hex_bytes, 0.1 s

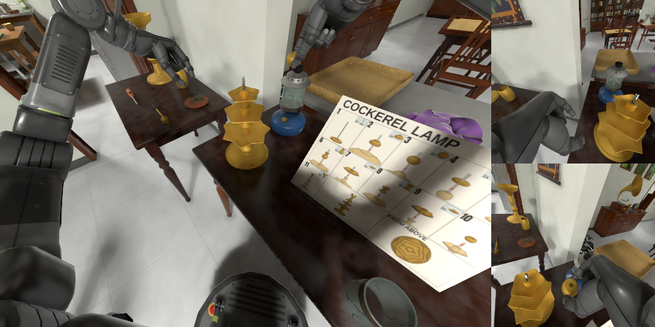R 110 146 425, -40 91 7, 18 0 98, 17, tips 15 25 124, 15 70 125, 7 45 63, -10 42 56, -22 42 51. L -180 207 491, 48 87 -14, -27 0 -96, 24, tips 15 -19 125, 15 -74 126, 6 -43 74, -10 -41 66, -21 -39 59. Base. Camera 500, -3 78 62, 100 4 0

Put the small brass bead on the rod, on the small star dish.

90C8198897E37FB822F8B800800800800800800800800800800800800800800800800800800800800800BEA800800800800800800800800800800800800800800800800800800
